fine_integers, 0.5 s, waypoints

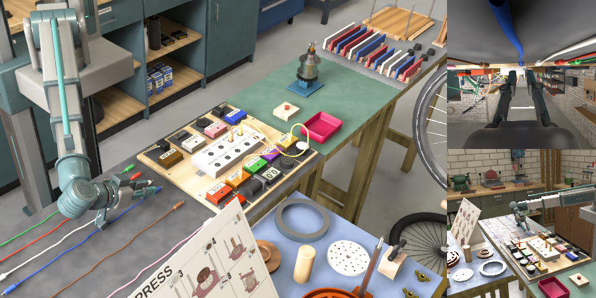R 616 -142 37, 0 89 -47, -100 0 0, 20. Camera 1369 -743 960, -49 60 -63, 75 66 5
61648,-14155,3728,-15550,15575,9399,2000

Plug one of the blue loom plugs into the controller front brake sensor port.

61743,-13005,1748,-15556,15583,9386,2000
